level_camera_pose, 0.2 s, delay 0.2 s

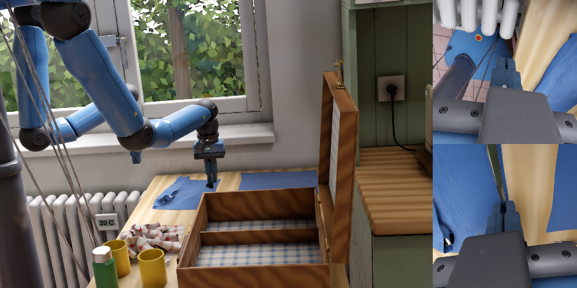R -72 611 1683, 0 100 1, 99 0 -10, 6. L -325 561 1796, 0 100 0, 99 0 -11, 2. Base. Camera 659, -3 28 96, 100 10 0
R482653671500600501599500490006 L419640699500600500599500489002 B500500500

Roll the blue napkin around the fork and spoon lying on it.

R503654668500600501599500490000 L419640699500600500599500489006
